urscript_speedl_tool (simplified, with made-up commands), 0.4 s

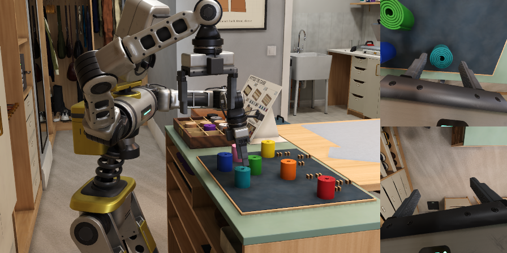R 39 211 1029, 0 100 0, 90 0 43, 110. L 177 493 1493, 17 99 1, 10 0 -100, 70. Base. Camera 602, 0 24 97, 100 1 0

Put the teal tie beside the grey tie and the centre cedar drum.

right: speedl(in_tool([0.000, 0.000, 0.000, 0.00, 0.00, 0.00]), a=5)
right: rq_move(0)
left: speedl(in_tool([-0.019, -0.007, 0.072, 0.00, 0.00, 0.00]), a=5)
left: rq_move(99)
set_base([0.000, 0.000, 0.000])
